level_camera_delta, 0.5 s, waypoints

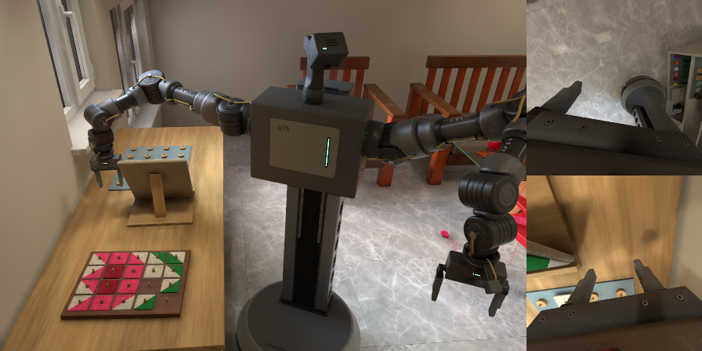R -595 867 1386, 0 100 0, -99 0 -15, 68. L 463 718 655, 0 100 0, -93 0 36, 110. Base. Camera 947, 1 51 86, 100 -1 0

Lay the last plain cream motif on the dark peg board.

R616511610500507500500 L500500500 B500500500
